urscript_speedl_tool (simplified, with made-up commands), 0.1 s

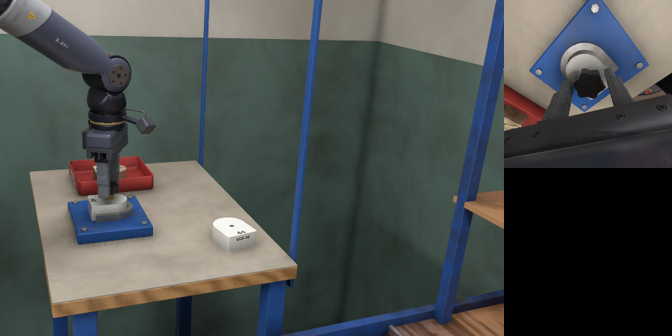R -252 418 1044, 0 100 -1, -7 -1 -100, 48. Camera 1296, 2 33 94, 100 -7 0

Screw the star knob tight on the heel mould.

speedl(in_tool([-0.004, 0.001, -0.002, 0.00, 0.00, 0.19]), a=5)
rq_move(230)
